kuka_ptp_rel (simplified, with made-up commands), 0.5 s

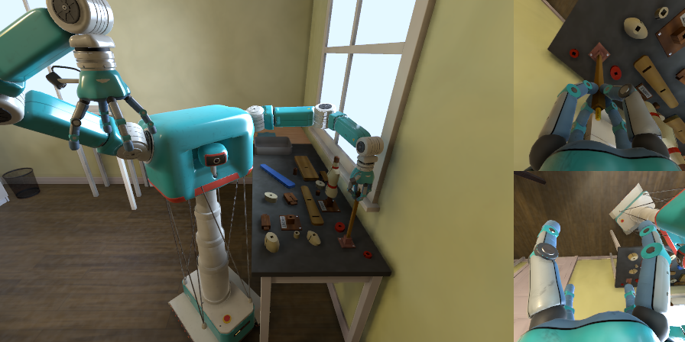R joints 145 89 -101 101 -47 115 134, 308 -357 599, 0 0 -100, 0 100 0, 126, tips 0 -73 123, 72 0 123, 0 72 123, -72 0 123. L joints 81 62 -82 75 -82 81 -103, 546 363 246, 0 1 -100, -67 -74 -1, 7, tips 0 10 123, 11 0 123, 0 -10 123, -9 0 122. Torso joints 522. Base. Camera 840 -462 754, -65 61 -45, 68 73 1

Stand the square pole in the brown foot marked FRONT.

R: PTP_REL {A1 -0.08, A2 0.08, A3 -0.04, A4 0.04, A5 -0.07, A6 -0.06, A7 -0.09}
L: PTP_REL {A1 6.65, A2 0.33, A3 0.47, A4 5.42, A5 2.90, A6 5.01, A7 2.40}
L: GRIP(0.0)
